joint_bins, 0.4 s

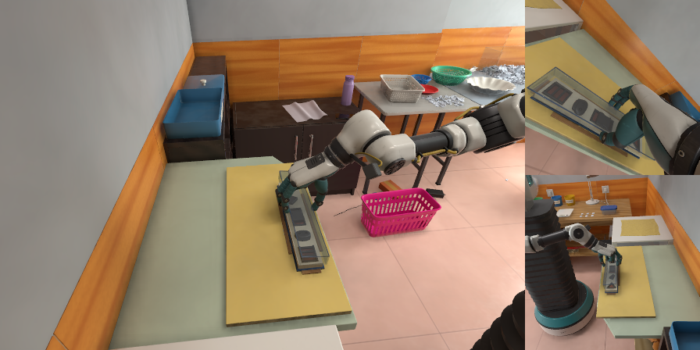R joints -6 42 106 23 -55 24, 453 -441 914, 11 -6 -99, 98 -16 12, 53, tips 15 11 124, 24 79 125, 7 80 125, -10 42 56, -22 42 51. Torso joints 426. Base. Camera 667 31 1371, -21 -79 -58, -96 27 -2

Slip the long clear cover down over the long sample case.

130 127 124 129 130 125 102 128 128 128 128 128 128 128 128 128 128 128 128 128 128 128 128 128 128 128
